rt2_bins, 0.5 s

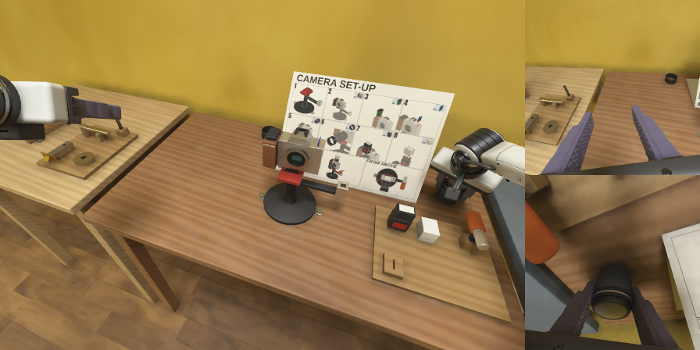R 664 -501 38, 37 -40 -84, 73 68 -1, 55. L 543 331 323, 83 0 -56, 1 -100 0, 61. Base. Head 3 44. Camera 152 5 556, 72 4 -69, 6 -100 0

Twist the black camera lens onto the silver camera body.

0 125 132 150 146 128 94 165 128 128 128 128 128 128 134 128 128 128 128 128
